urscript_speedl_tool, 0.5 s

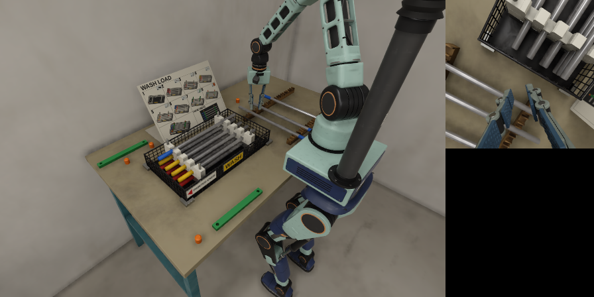R 154 614 1034, 0 100 0, -100 0 -1, 27. Base. Camera 752, -1 65 76, 100 1 0

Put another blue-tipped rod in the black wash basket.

speedl(in_tool([-0.117, -0.214, 0.002, 0.00, 0.01, -0.62]), a=5)
rq_move(204)
set_base([0.000, 0.000, 0.000])
